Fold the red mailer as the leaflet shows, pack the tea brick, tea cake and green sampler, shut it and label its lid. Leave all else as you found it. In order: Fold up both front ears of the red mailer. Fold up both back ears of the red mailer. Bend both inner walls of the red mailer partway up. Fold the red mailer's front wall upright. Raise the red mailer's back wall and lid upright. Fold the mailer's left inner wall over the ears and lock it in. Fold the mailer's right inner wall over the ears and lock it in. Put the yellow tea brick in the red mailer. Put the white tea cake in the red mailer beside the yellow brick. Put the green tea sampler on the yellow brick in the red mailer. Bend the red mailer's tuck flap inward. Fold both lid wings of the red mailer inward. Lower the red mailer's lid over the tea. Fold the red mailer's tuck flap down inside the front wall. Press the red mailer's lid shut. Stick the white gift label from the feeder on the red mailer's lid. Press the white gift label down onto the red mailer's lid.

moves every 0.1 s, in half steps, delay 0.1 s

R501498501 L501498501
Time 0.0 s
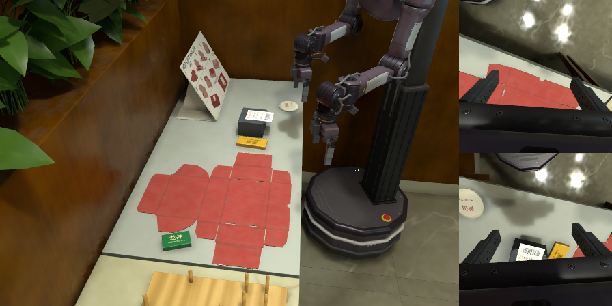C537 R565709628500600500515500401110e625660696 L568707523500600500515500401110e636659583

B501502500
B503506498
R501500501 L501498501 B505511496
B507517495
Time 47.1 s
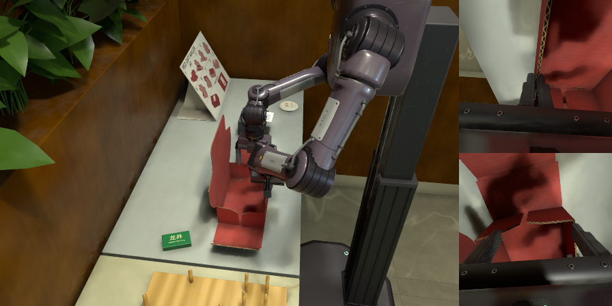C537 R515736544502600500595498470107e583659584 L526743520508591541402501517003e537647426

hold
hold
hold
hold
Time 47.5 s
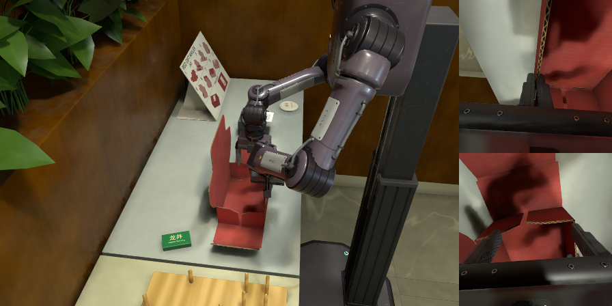C537 R515736544502600500595498470107e583659584 L526743520508591541402501517004e537646426

hold
hold
L504496499499498502500
L503488497
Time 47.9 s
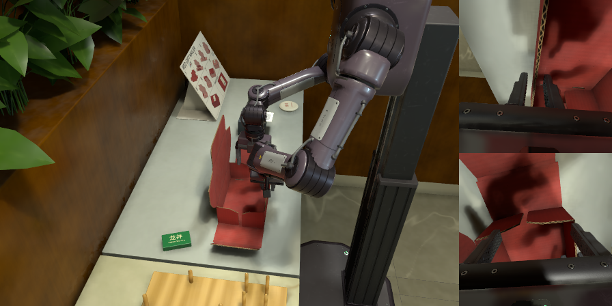C537 R515736544502600500595498470107e583659584 L525742521507591541401500517024e538646425

L503470497498500500500
L502454500
L501454496498494499500
L497460486494486500500
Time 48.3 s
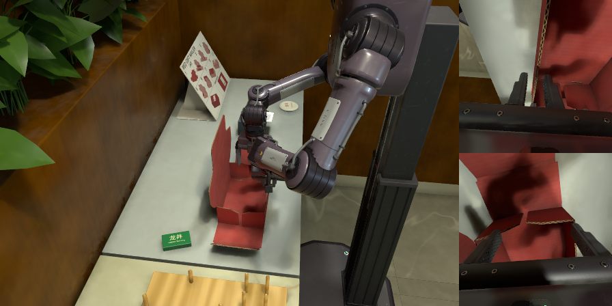C537 R515736544502600500595498470107e583659584 L526735520506591540401500516024e537644422

L489466464489476499500
L482470438487470499497
L474474416487466499500
L469478401487466499500
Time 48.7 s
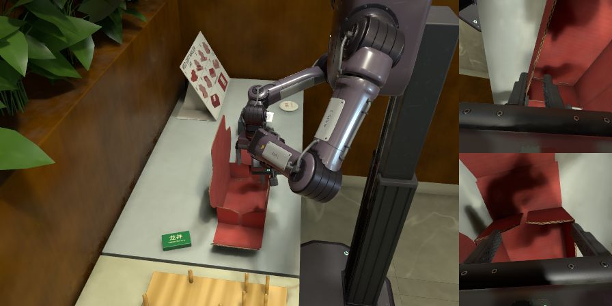C537 R515736544502600500596498470107e583659584 L523727510500594533400501496024e540640413

L464484400487466497500
L464488406487466497500
L460490415490462501500e508460459
L457494420495458503496
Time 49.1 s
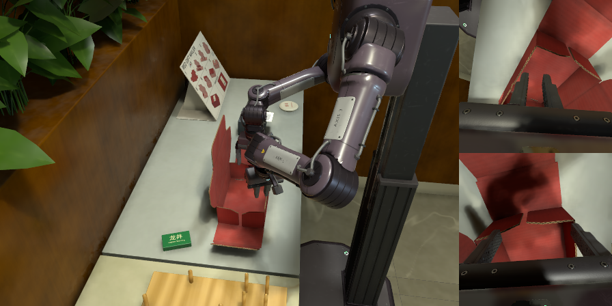C537 R515736544502600500596498470107e583659584 L515724488493597523405501470021e543631402

L451496422497458505500
L447496423499458504500
L444496426499456504500
L447498429499456504497
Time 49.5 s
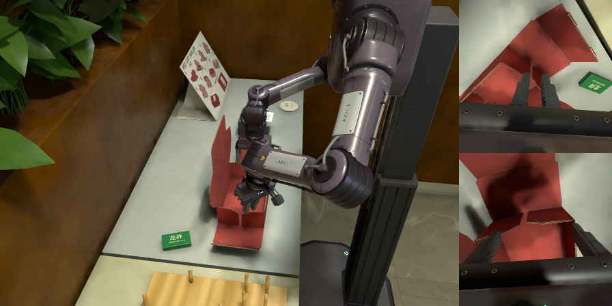C537 R515736544502600500596498470107e583659584 L503723470484597518420497440017e547623395

L451498436499456504500
L457498443499458504500
L463506454501458506500
L469518458506458507500
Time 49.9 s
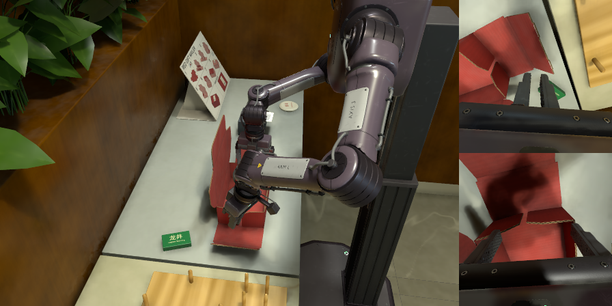C537 R515736544502600500596498470107e583659584 L493723456476596511444495417014e548620392

L473530466508458506500
L478542470508458506500
L484548479506466507500
L491552488505474505500
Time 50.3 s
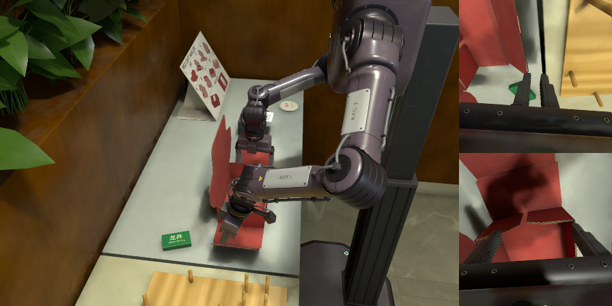C537 R515736544503600500596498470107e583659584 L487731448468595507474498404014e551624394

L498558492502486501500e499530521
R502514501500500498500 L499564496500496502500e494532524
L500558498
L502546500500500500500
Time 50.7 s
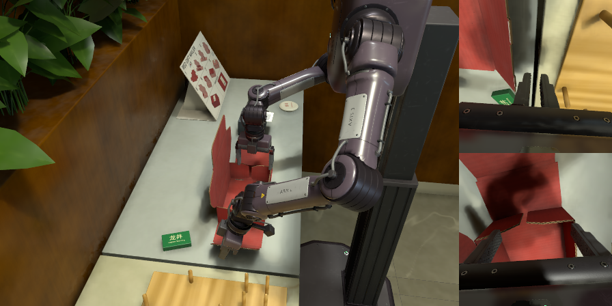C537 R515736544503600500596498470107e583659583 L486744447466594506483500402014e550631399

L502524501
hold
hold
L500500500
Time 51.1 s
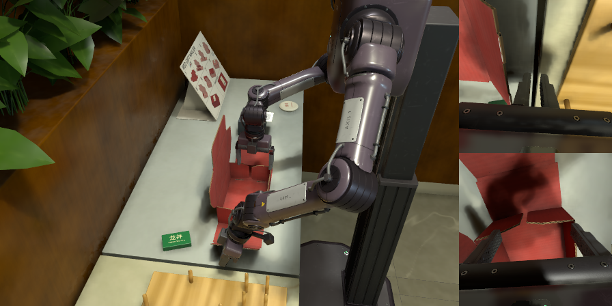C537 R515736544503600500596498471107e583659584 L486749446466594506483500402014e550633400

hold
hold
L502498514
L503496528
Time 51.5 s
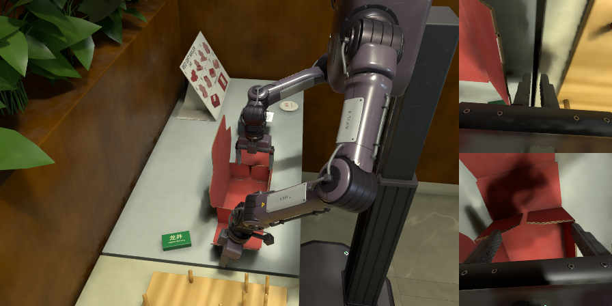C537 R515736544503600500596498471107e583659583 L486749447466594506483500402014e550633401

L506488540
L507476546
L510468549
L510464549
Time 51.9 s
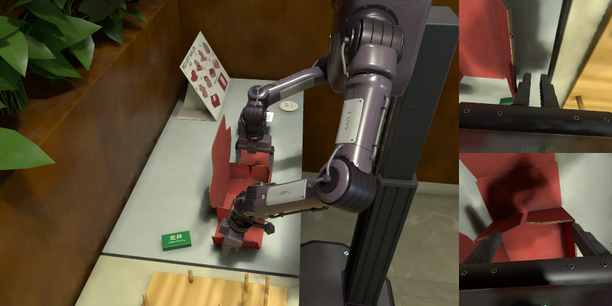C537 R515736544503600500596498471107e583659583 L487744456466594506483500402014e550634402

L508464549
L508464549
L508466549
L508470549500500500522
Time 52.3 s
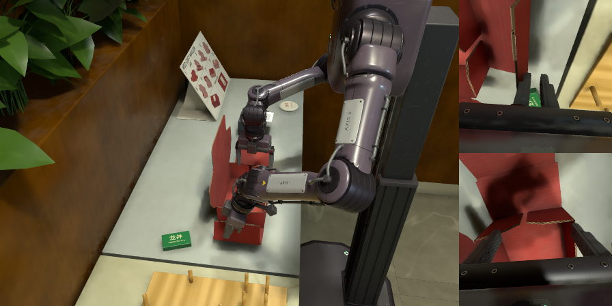C537 R515736544503600500596498471107e583659583 L489737467466594506483500402013e550635403

L508474549e491510515
L508478549500500500540e490512517
L508482549500500500540
L509486551500500500540
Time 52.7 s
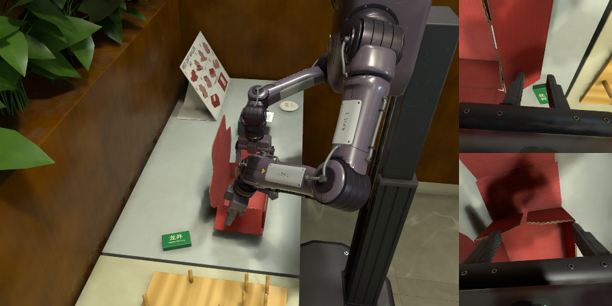C537 R515736544503600500596498471107e583659583 L491732477467594506483500402048e549638406

L504492534500500500532
L503498514
hold
L500500502
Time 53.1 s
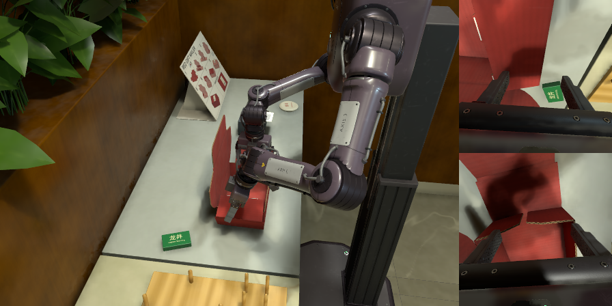C537 R515736544503600500596498471107e583659583 L492731482466594506483500402080e548640408

L503506514
L505514530
L507520535
L506526533
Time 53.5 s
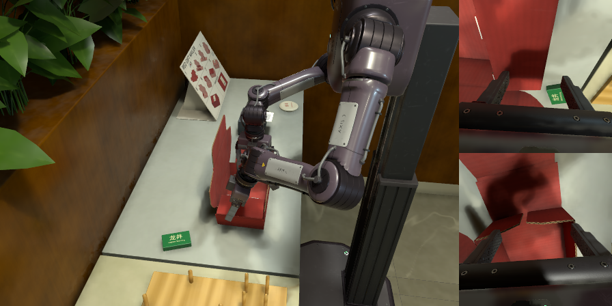C537 R515736544503600500596497471107e583659583 L493733487467594506483500402080e548642412

L505534521
L503540512500500500487
L498542507501500504500
L493542504501500510460
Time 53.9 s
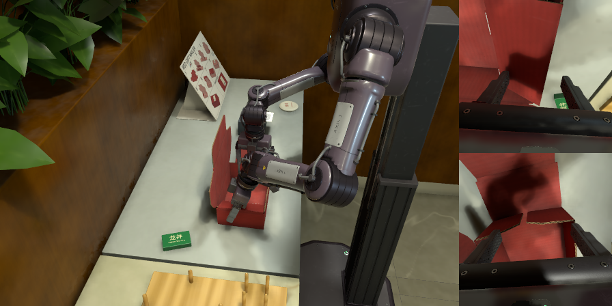C537 R515736544503600500596498471107e583659583 L493742490465594506483500402080e546645417

L490540501501500512460
L487534499501500512460e487504514
L492520500500500508460
L496506499499500502473
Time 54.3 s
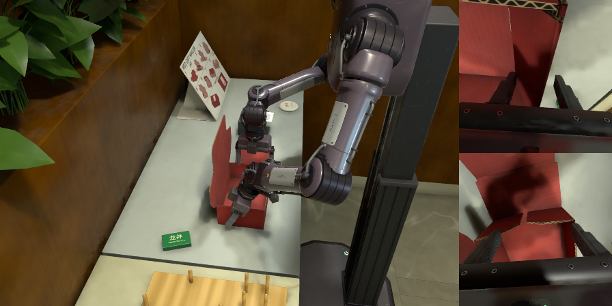C537 R515736544503600500595497470107e583659583 L491748491458591508482500402043e544647420

R500500500500500500500 L502500500500500500500
L504498501
hold
hold
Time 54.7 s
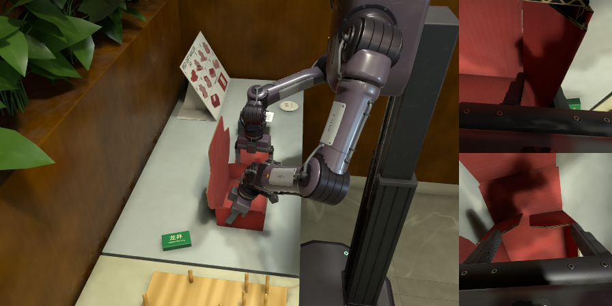C537 R514736544503600500595498470107e583659583 L491749491458591508482501402032e545646419

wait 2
L502500500
L501502496498500500490
L501500496498500500490
L501500498500500500490
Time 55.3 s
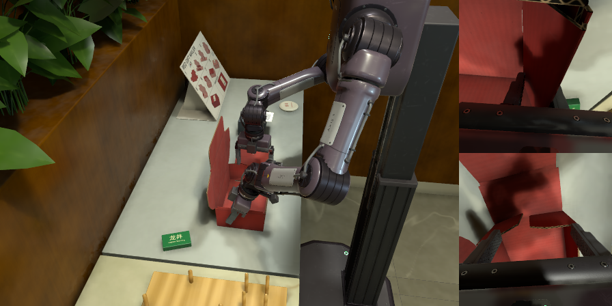C537 R514736544503600500596498470107e583659583 L491749491458591508482500402032e545646419

hold
L502500500
L502500501500500500490
L502500501500500500490
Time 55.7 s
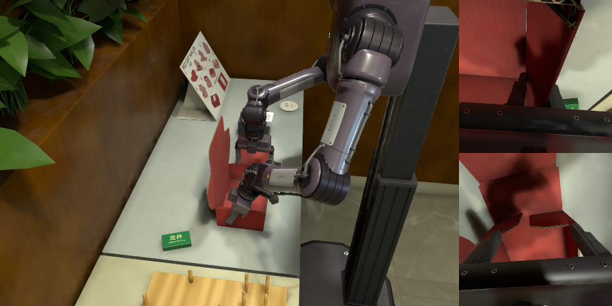C537 R514736544503600500595498470107e583659583 L491749490458591508482500402021e545646419

L503500503498500500490
hold
hold
L500500500500500500500
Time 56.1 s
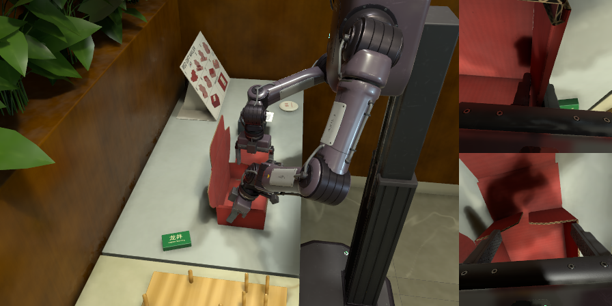C537 R514736544503600500595498470107e583659583 L491749490458591507483500402014e545646419

hold
L500500500500500500490
hold
L502500501498500500497
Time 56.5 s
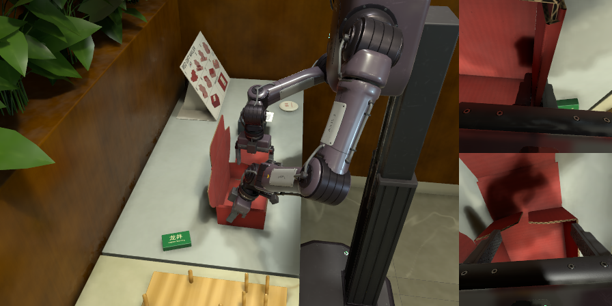C537 R514736544503600500595498470107e583659583 L491749490459591508482500402009e545646419

hold
hold
hold
hold
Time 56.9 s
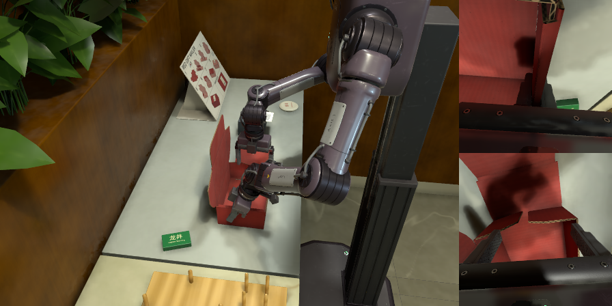C537 R514736544503600500595498470107e583659583 L491749490458591507482500402009e545646419

hold
hold
hold
L500510500
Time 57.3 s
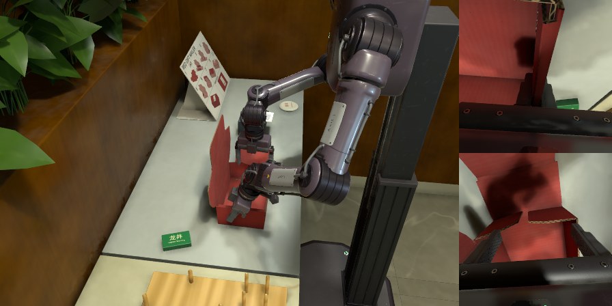C537 R514736544503600500595498470107e583659583 L491749490458591507482500402009e545646419

L500520500
L502530500
L502538500
L502536501
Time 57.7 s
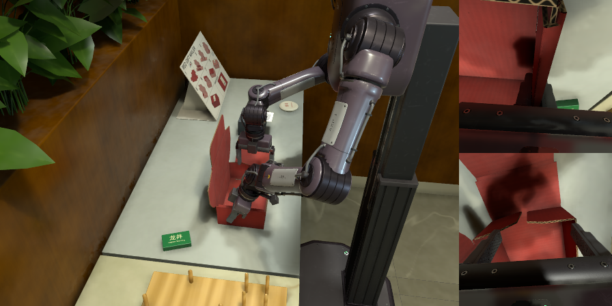C537 R515736544503600500596498470107e583659583 L491751490458590507483500402009e545647421

L502534501
L504534499
L504534499
hold
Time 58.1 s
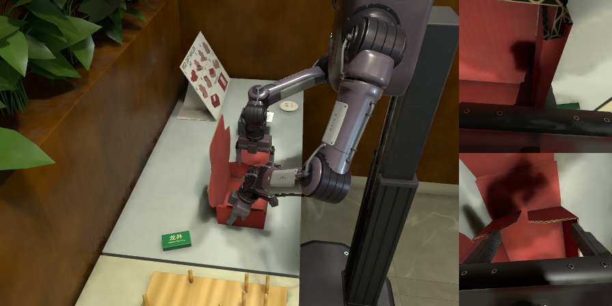C537 R515736544502600500596498470107e583659583 L491752490458591507483500402009e545648422

hold
hold
hold
L502532500
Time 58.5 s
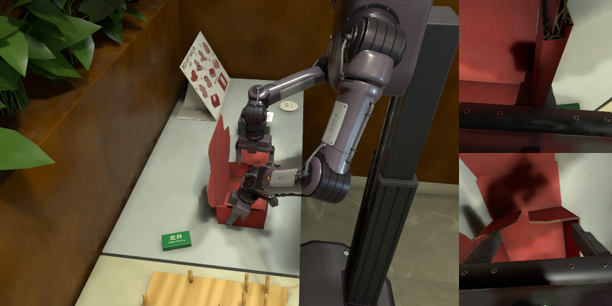C537 R515736544502600500596498471107e583659583 L491752490458591507483500402009e545648422

L502532500500500500500
hold
hold
hold
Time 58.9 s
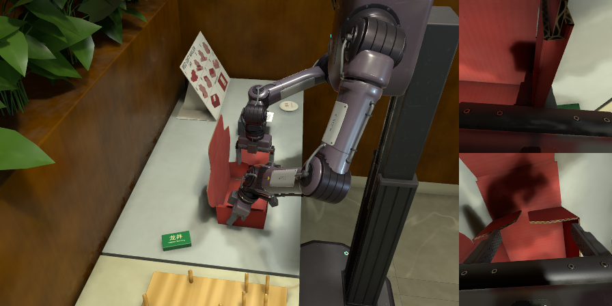C537 R515736544502600500596498471107e583659583 L491752490459591507483500401009e545648422

hold
hold
hold
hold
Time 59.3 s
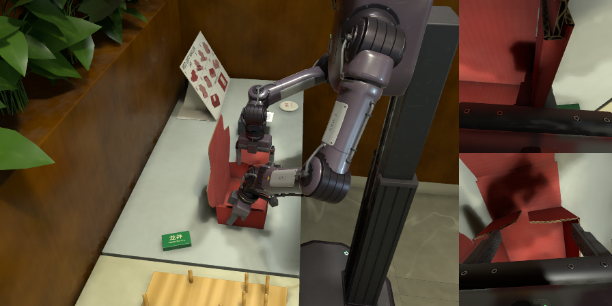C537 R515736544502600500596498470107e583659583 L491752490459591507483500401009e545648422

L502530500
hold
hold
hold
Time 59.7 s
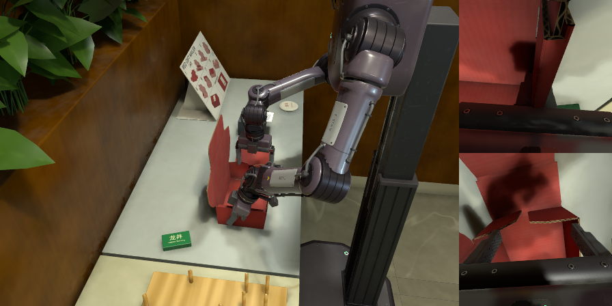C537 R515736544502600500596498470107e583659583 L491752490459591507483500401009e545648422

hold
hold
hold
hold
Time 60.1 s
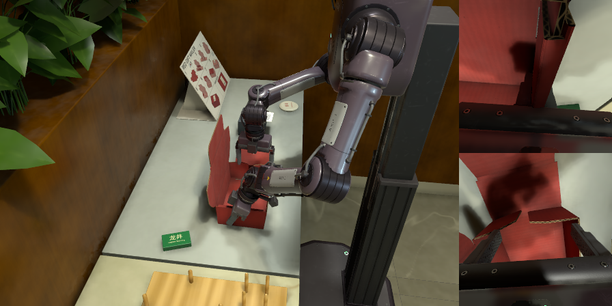C537 R515736544502600500596498470107e583659583 L491752490459591507483500401009e545648422

hold
hold
hold
hold
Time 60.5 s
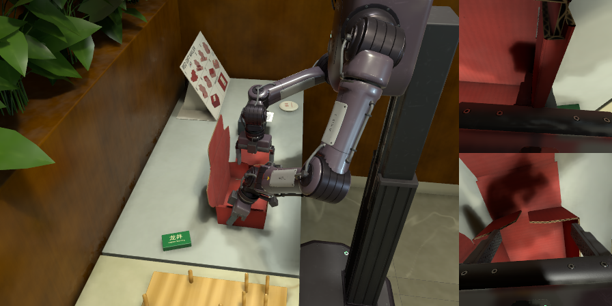C537 R515736544502600500596498470107e583659583 L491752490459591507483500401009e545648422

hold
hold
hold
hold
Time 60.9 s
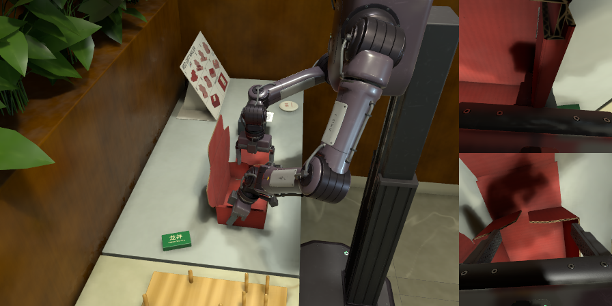C537 R515736544502600500595498470107e583659583 L491753490459591507483500401009e545648422

R497496505499498502473 L502526500
R495492512499496504500
R492494517499494502500 L502524500
R491500521500492500500
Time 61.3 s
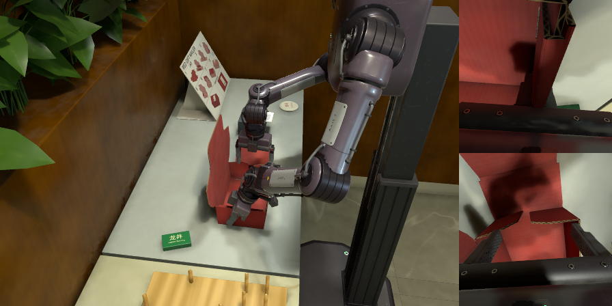C537 R514735545500600500596500473093e584658585 L491753490459591507483500401009e545648422

R493504514
R497506505500498500500
R498508500
R498510500
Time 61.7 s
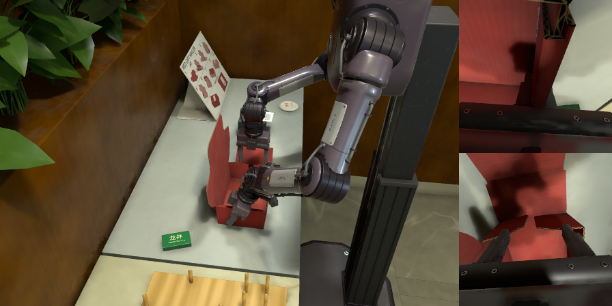C537 R513736548500600500597500476080e583658587 L491753490459591507483500401009e545648422

R500510500
R500514500
R500516500
R500520500
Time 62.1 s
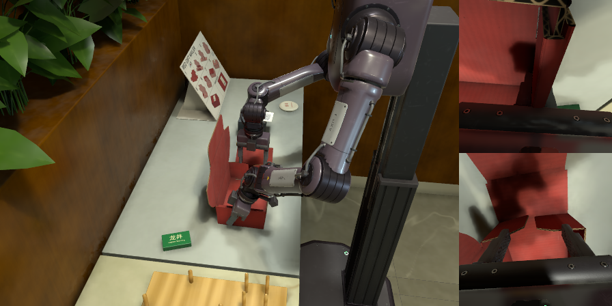C537 R513736548500600500597500476079e582658587 L491753490459591507483500401009e545648422

hold
hold
R502520501500500498494
R502522501500500498487
hold
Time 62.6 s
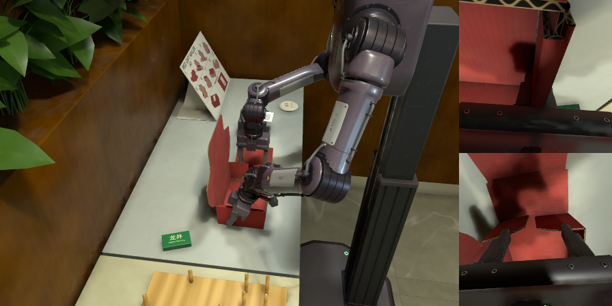C537 R513736548499600500597501476078e582658588 L491753490459591507483500401009e545648422

R502524501
hold
hold
hold
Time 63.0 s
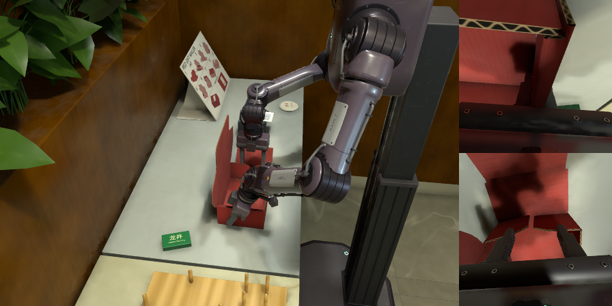C537 R513737547500600499597500476065e582658587 L491753490459591507483500401009e545648422

R506498500
R510476499500504500500
R511454503501518504500
R509446512500534506496
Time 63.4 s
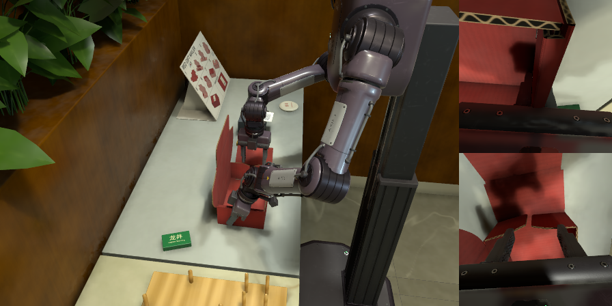C537 R515732548499600499595500470065e586659585 L491753490459591507483500401009e545648422

R507450529500548506500
R505460544500556508486
R503476553499558511500
R501490560495556512483
